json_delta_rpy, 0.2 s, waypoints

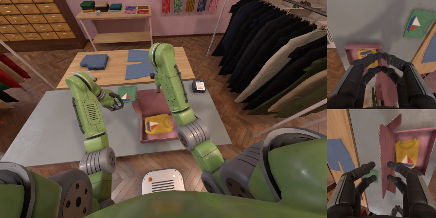R 564 -51 379, 36 -1 -93, -93 2 -36, 26, tips 19 -21 147, 18 21 147, -18 21 147, -18 -21 146. L 520 211 297, 26 -24 -94, 97 8 25, 0, tips 18 7 147, 18 -5 147, -18 -6 147, -18 6 147. Base. Camera 104 -7 830, 55 -7 -83, -12 -99 0

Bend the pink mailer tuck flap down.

{"right": {"position": {"x": 2.0, "y": 3.3, "z": 0.6}, "rotation": {"roll": -0.3, "pitch": 0.1, "yaw": 1.1}, "thumb": {"thumb_x": 0.0, "thumb_y": 0.3, "thumb_z": -0.7}, "index": {"index_x": 0.0, "index_y": -0.2, "index_z": 0.0}, "middle": {"middle_x": 0.0, "middle_y": 0.1, "middle_z": -0.1}, "ring": {"ring_x": 0.0, "ring_y": -0.3, "ring_z": 0.1}}, "left": {"position": {"x": 0.3, "y": 0.0, "z": -0.8}, "rotation": {"roll": 0.5, "pitch": -0.1, "yaw": -0.8}, "thumb": {"thumb_x": 0.0, "thumb_y": -3.4, "thumb_z": -1.5}, "index": {"index_x": 0.0, "index_y": 6.0, "index_z": -2.3}, "middle": {"middle_x": 0.0, "middle_y": 6.1, "middle_z": -2.7}, "ring": {"ring_x": 0.0, "ring_y": -6.0, "ring_z": -2.7}}, "base": {"forward": 0.0, "left": 0.3, "turn_left": 0.0}}
